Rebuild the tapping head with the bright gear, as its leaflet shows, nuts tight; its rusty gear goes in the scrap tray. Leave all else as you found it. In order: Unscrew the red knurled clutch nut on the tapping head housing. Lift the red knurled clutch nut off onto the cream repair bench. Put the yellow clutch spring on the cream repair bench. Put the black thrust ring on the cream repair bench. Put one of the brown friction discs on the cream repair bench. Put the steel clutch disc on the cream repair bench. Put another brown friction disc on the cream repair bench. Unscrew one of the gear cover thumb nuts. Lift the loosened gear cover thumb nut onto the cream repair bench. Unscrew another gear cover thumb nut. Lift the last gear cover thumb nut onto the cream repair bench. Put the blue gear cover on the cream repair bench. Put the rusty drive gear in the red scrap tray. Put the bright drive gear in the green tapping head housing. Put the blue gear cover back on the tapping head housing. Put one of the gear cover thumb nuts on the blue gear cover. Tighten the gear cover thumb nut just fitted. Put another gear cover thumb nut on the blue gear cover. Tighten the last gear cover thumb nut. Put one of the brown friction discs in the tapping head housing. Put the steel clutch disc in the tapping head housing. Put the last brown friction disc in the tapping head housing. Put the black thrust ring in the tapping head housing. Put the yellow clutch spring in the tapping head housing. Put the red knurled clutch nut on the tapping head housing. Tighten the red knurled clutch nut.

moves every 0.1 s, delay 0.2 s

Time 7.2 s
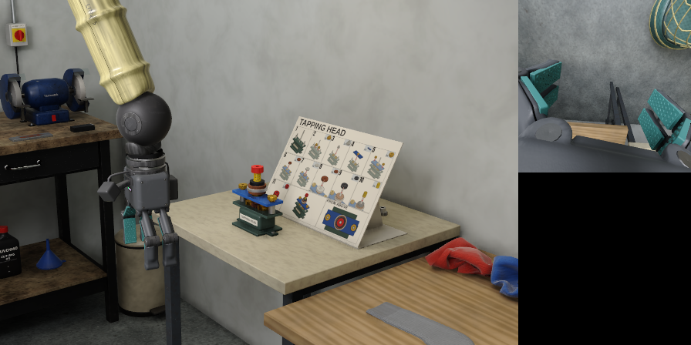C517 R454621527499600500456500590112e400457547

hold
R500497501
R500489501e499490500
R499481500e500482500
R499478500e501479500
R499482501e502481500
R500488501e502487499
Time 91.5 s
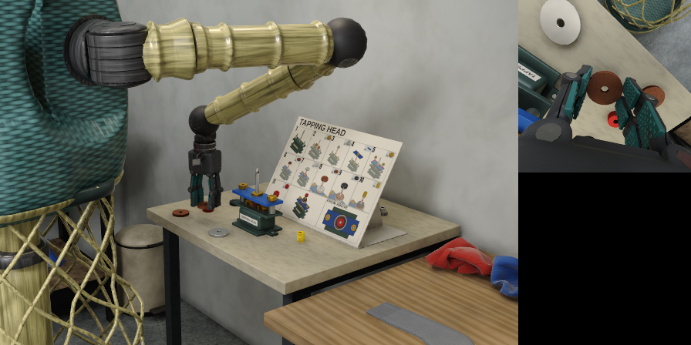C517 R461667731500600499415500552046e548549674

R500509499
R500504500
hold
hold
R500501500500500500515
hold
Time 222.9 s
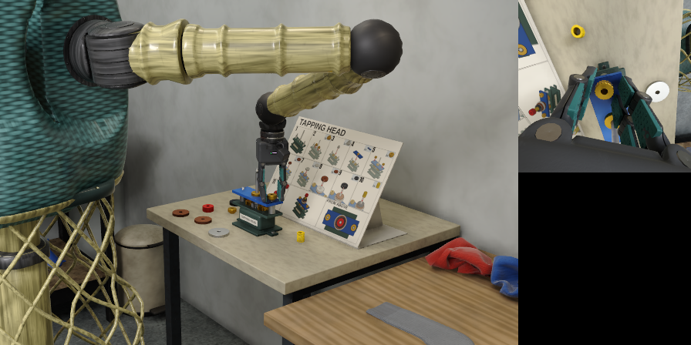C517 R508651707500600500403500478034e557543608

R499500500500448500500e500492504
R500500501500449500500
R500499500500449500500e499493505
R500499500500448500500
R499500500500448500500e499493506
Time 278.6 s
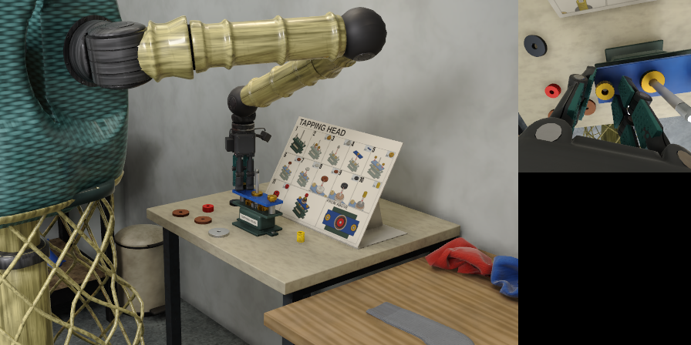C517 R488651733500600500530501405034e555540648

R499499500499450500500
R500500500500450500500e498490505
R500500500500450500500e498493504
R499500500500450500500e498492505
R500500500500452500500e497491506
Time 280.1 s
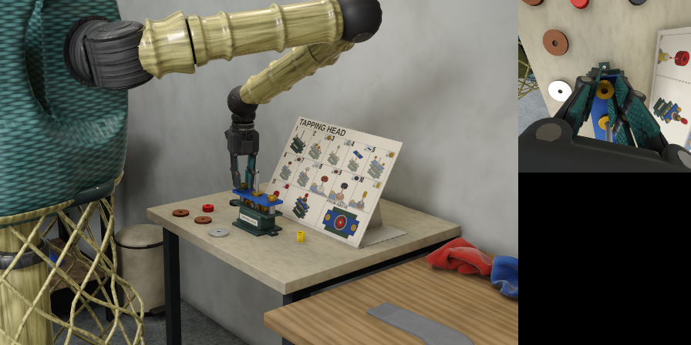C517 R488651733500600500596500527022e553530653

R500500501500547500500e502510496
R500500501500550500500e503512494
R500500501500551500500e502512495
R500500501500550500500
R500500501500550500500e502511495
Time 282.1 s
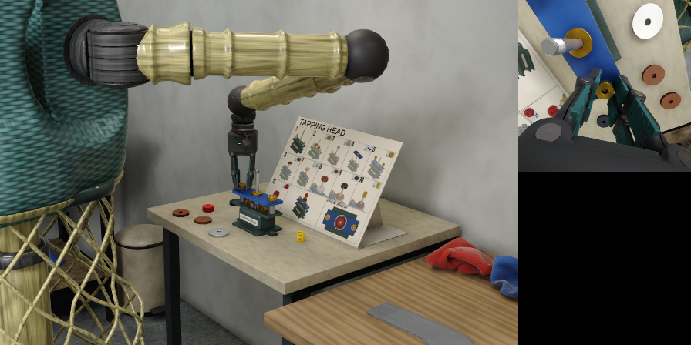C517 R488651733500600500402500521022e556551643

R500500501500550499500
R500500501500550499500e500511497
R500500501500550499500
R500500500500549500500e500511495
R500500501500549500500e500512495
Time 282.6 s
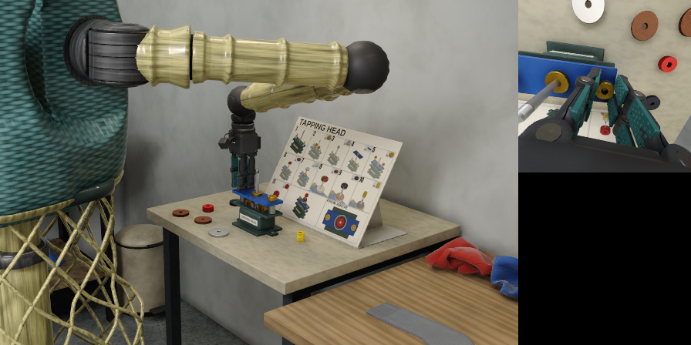C517 R488651733500600500461500592022e557557641

R500500501500550499500e500512496
R499500501500550499500
R499500501500540500500e500509496
R500500501500520500500
hold
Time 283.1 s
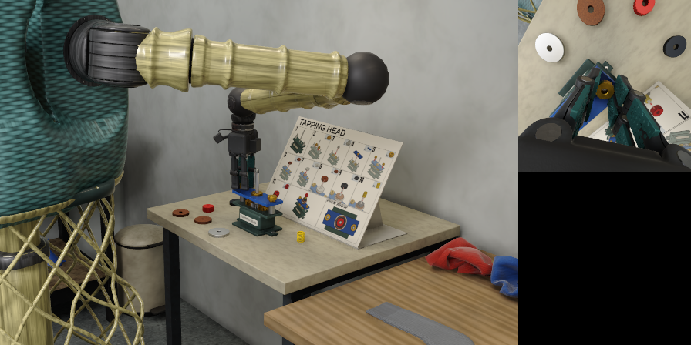C517 R488651733500600500544500590022e556563639

R500500500500501500500
hold
hold
R499500500500499500512
hold
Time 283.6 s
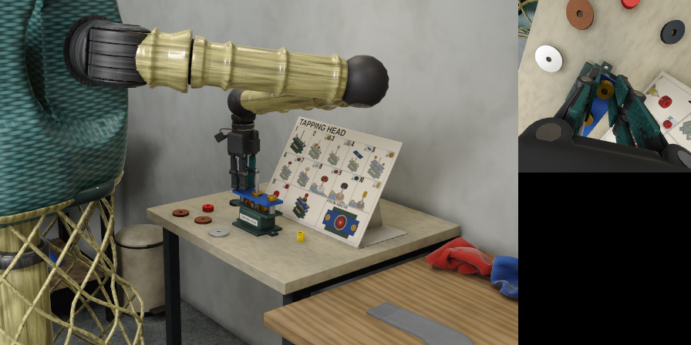C517 R488651733500600500560500580022e556564638

hold
hold
R500500500500490500500
R500500500500471500500e500494503
R500500501500456500500
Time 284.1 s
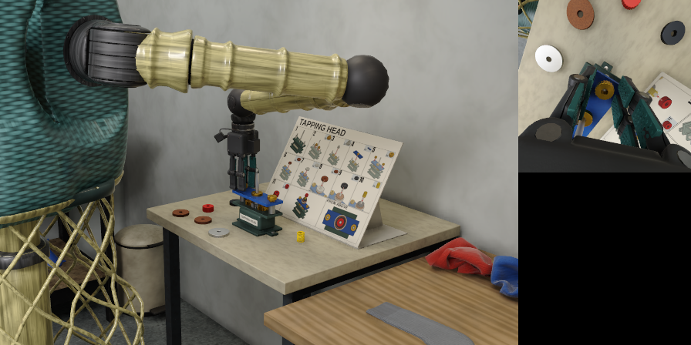C517 R488651733500600500558500582034e556564638

R499500501500451500500e500489506
R499499501500450500500e500490505
R500499500500450500500e500490504
R500499500500450500500e500490504
R499500500500450500500
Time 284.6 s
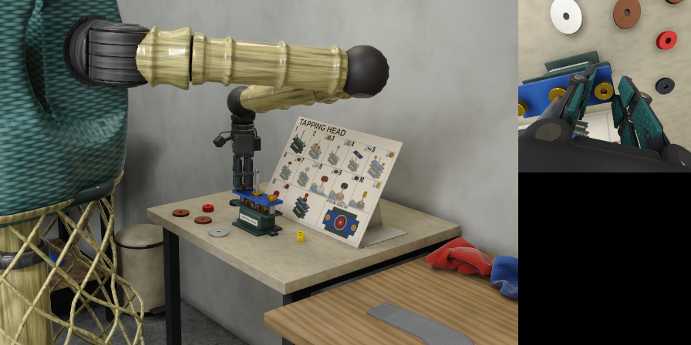C517 R488651733500600500477500597034e556559640

R500500500500450500500e500489504
R500499500500451500500e500492502
R500500500500451500500
R500499500500450499500e499489506
R499500500500450499500
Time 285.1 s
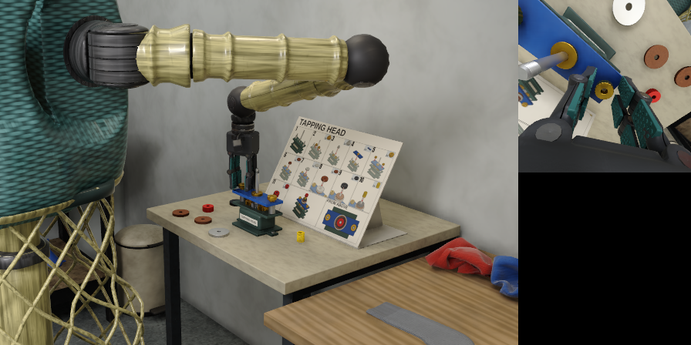C517 R488651733500600500407500537034e557554642

R499499501500450500500e499489505
R500499500499450500500e499490505
R500500500499450500500e499492505
R500500500500450500500
R500500500500451500500e499489504
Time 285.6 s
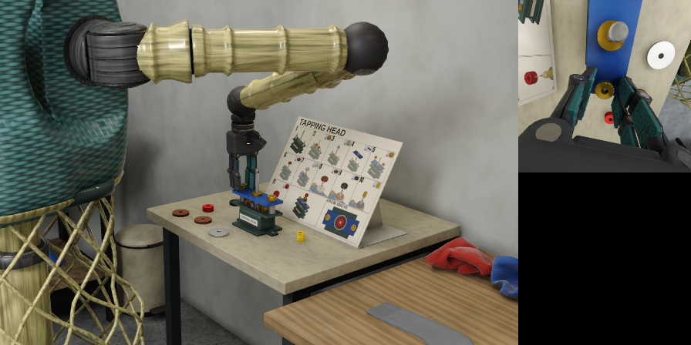C517 R488651733500600500416500445034e556547645

R499499500500451500500e499492503
R499500500500450500500
R500500500500450500500e498488506
R500499501500450500500e498492505
R499500500499450500500
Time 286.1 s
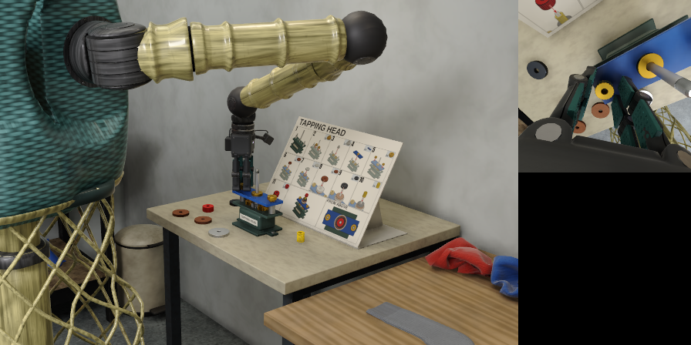C517 R488652733500600501496501400034e556542647

R500500500499451500500e499490505
R500499501500451500500e498492505
R499500500500450500500e498492505
R499500499500450500500
R500499500500450500500e497490506
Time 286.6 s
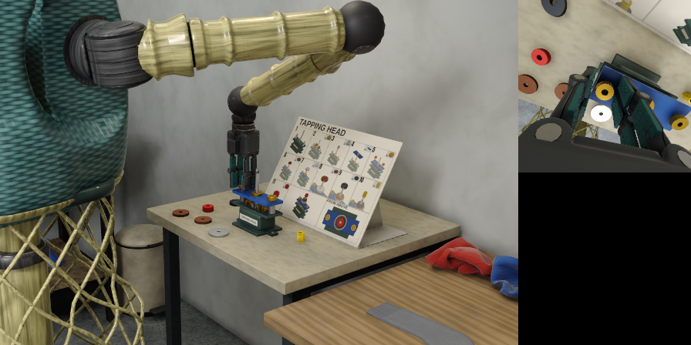C517 R488652733500600500579500439034e555536650

R500499501500450500500e498492504
R500499500500454500500e498492504
R500499500500472500500
R500500500500490500500
hold
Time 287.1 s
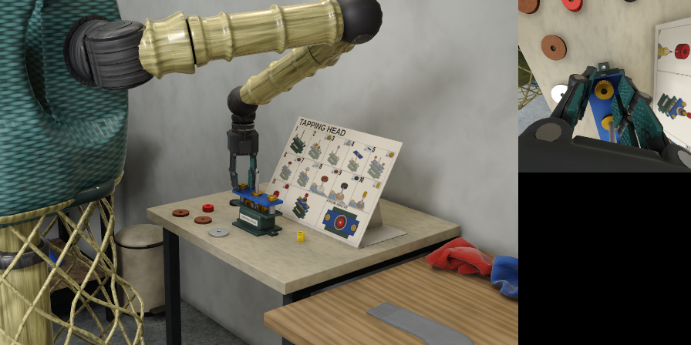C517 R488651733500600500597500523034e553531653

R499500500500500500466
hold
hold
hold
R500500501500504500500
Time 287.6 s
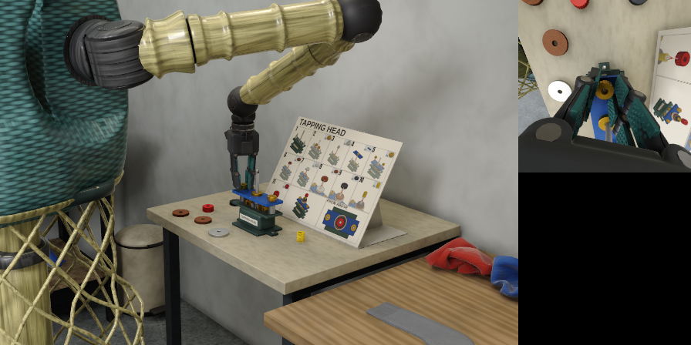C517 R488651733500600500596500527022e553530653

R500500501500522500500e501504498
R500500501500540500500e503509494
R500500501500548500500e503511494
R500500501500549500500e503510494
R500500501500550500500e502510495
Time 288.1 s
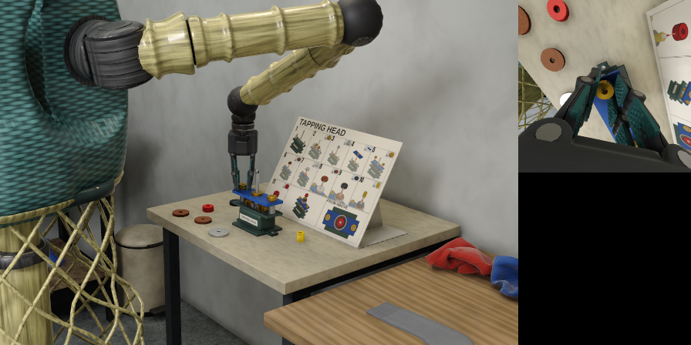C517 R488651733500600500599500486022e554532652

R500500501500550500500e502509495
R500500501500549500500e502510495
R500500501500550500500e502509495
R500500501500550500500e502509495
R500500501500549500500e502512494
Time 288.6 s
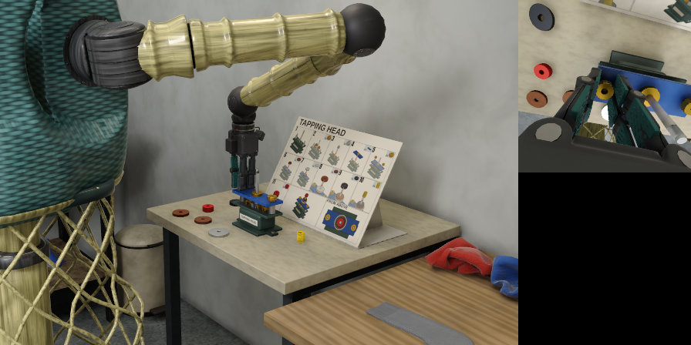C517 R488652733499600500546500411022e555538649

R500500501500549500500
R500500501500550500500e502510494
R500500501500550499500e502511495
R500500501500549499500e502510495
R500500501500549500500e501509496
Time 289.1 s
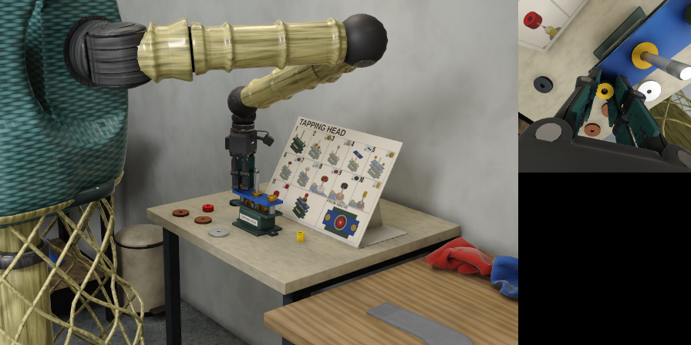C517 R488652733499600500455500411022e556543647

R500500501501549500500
R500500501501550500500e501511495
R500500501500550499500e501516494
R500500501500550499500
R500500501501551500500e500509496
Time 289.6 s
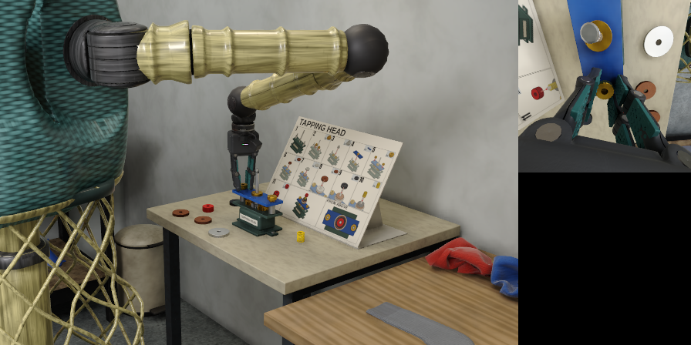C517 R488652733500600500401500485022e556549644

R500500501501552500500e500511495
R500500500500553500500e500513495
R500500500500554500500e500513495
R500500501500555500500e500513495
R499500501500551500500
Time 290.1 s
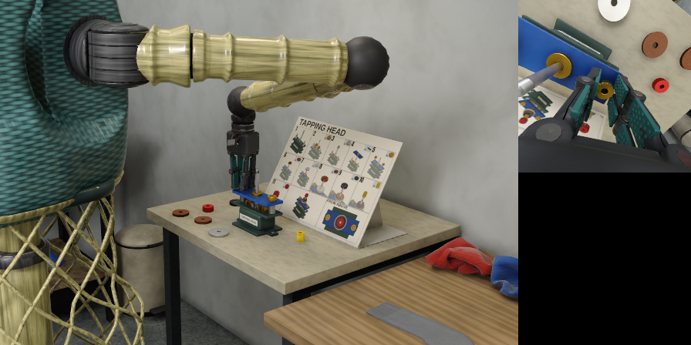C517 R488652733500600500430500572022e557555642

R500500501500532499500
R499500500500511500500
hold
hold
R500500500500523500500e499509498
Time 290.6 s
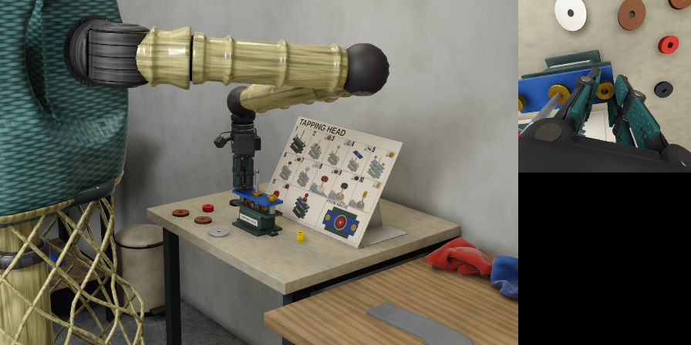C517 R488652733500600500480500598022e557558640

R500500500500545500500
R500500500501552500500e499513494
R499500500501554499500
R499500501500536500500e499510498
R499500501500515500500
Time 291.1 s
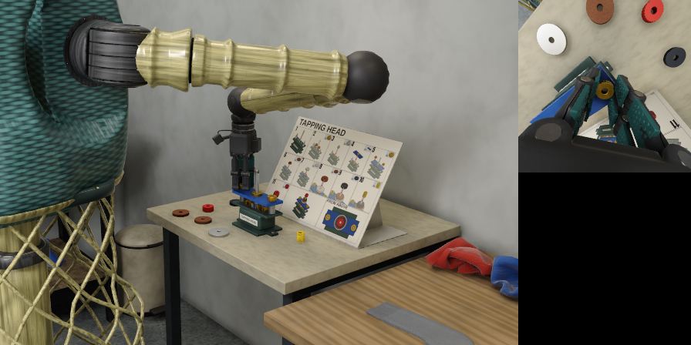C517 R488651733500600500540500592022e556562639

R499500501
hold
R499500501500501500512
hold
hold
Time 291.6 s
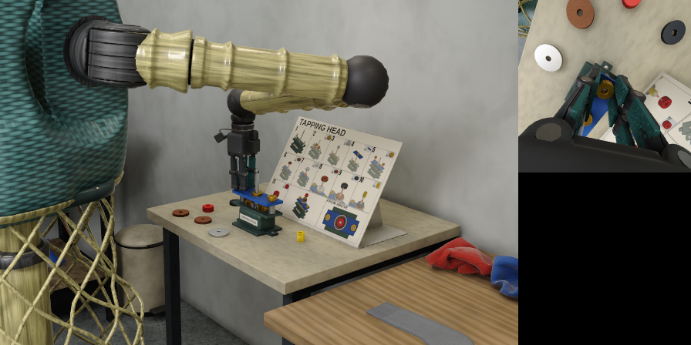C517 R488652733500600500559500581022e556565638

hold
R500500499500499500500
R500495499500487500500
R500490500500472500500e501488501
R499486501500463500500e501485502
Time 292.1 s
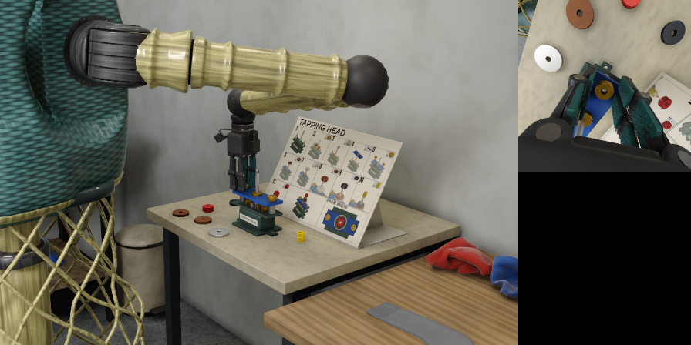C517 R488651733500600500557500582034e556565638

R498484501500459500500e501485502
R495485500499457500500e501486504
R493486499499456500536e500486506
R489490499500456500500e499488508
R486494500500456500500e499491510
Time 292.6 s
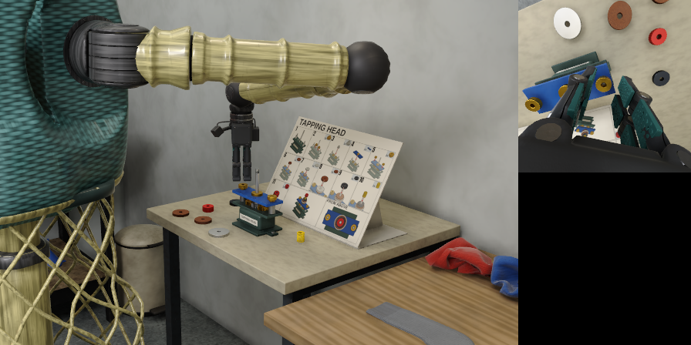C517 R487644733500600500486500599034e557557639

R484499500500457500500e498494513
R485501500500457500500e498494513
R485503499499456500500e498495514
R485505499499457500500e498496514
R485506499500457500500e498495513
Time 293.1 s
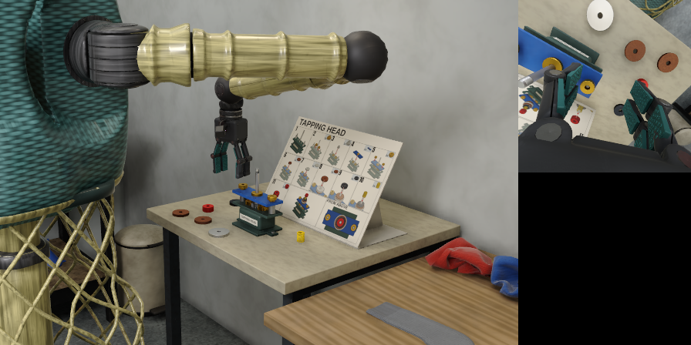C517 R479642732500600500417500556070e556552645

R485507499500457500500e497495515
R485507499500457500500e497496515
R486507499500456500500e497496514
R487507500500456500500e496497515
R487509499499457500500e496497516
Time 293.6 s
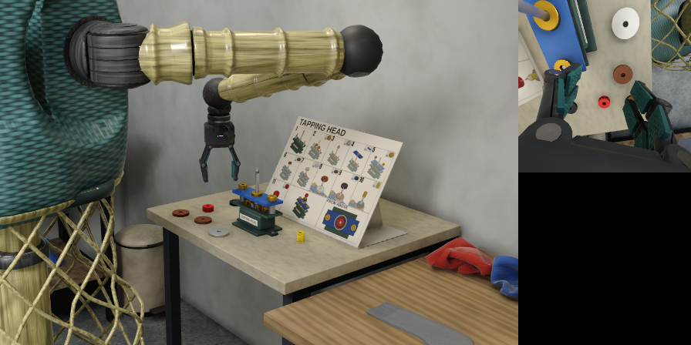C517 R471646732500600500403500476070e555550653

R487510499499457500500e496497516
R489511500500457500500e496496515
R490513500500463500500e496497515
R490515500500471500500e496500515
R488525499500483501500
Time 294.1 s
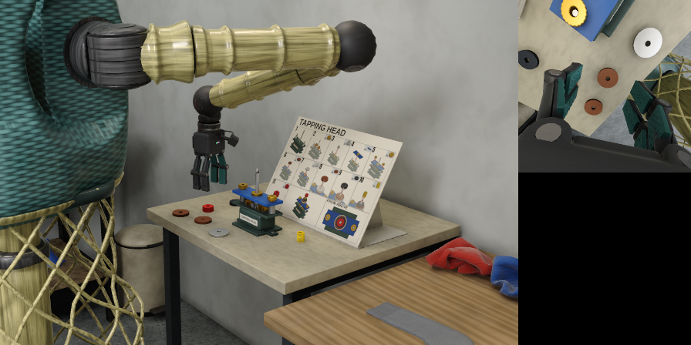C517 R465651732500600500452500412070e552548662

R489535499500494500500e496524513
R492534499e495527511
R497524500e498517505
R499512500e500509500
Re500505499
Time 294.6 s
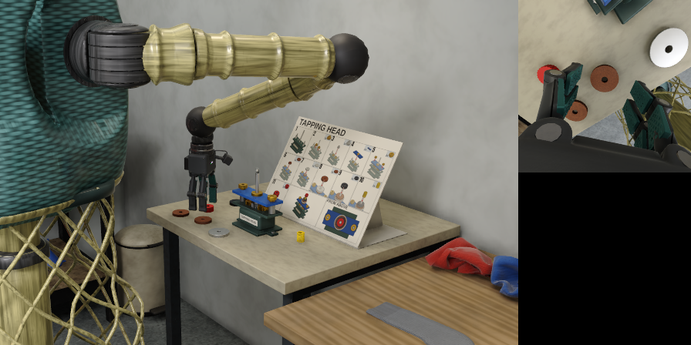C517 R460667731500600500472500404070e550556670

R499500500
hold
hold
R500504500
R500509500
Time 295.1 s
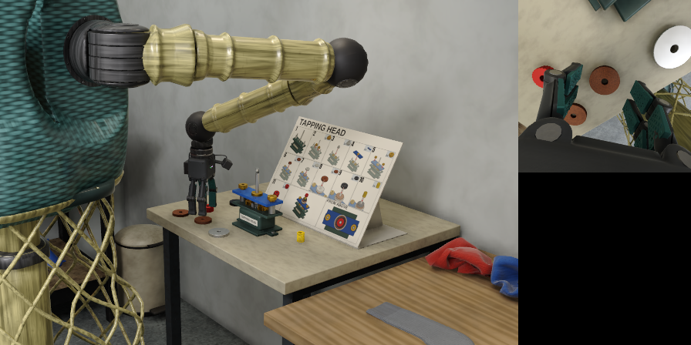C517 R460669731500600500472500404070e549558670

R500512500
R500513501
R499512500
R499508500
R500504500
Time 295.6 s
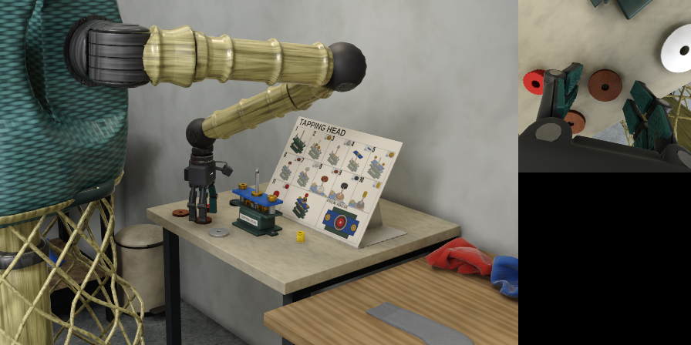C517 R460674731500600500472500404070e549561671

hold
hold
R500500500500500500460
R500500500500500500460
R499500500500500500460
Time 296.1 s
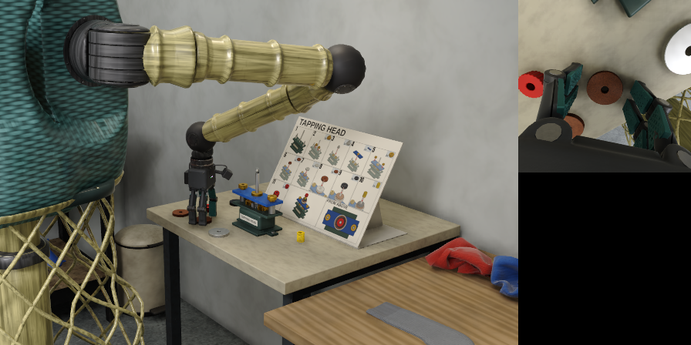C517 R460676731500600500472500404070e548562672

R499500500500500500460
R500500500500500500490
R500493500500500500490e501499497
R500485500500500500490
R504473499
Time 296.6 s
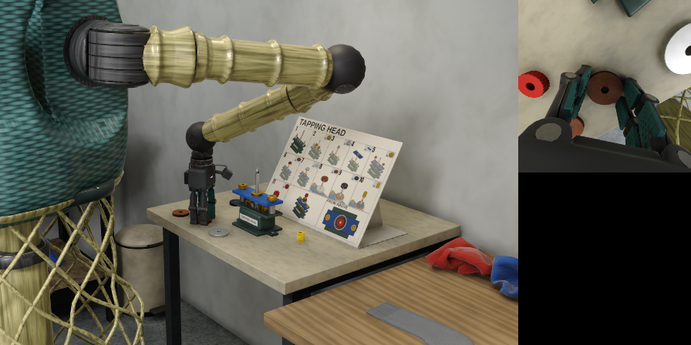C517 R460676731500600500472500404047e548562672

R510462497e508471484
R517457494e510468475
R523458492
R528461491e510470463
R531463491e509473459
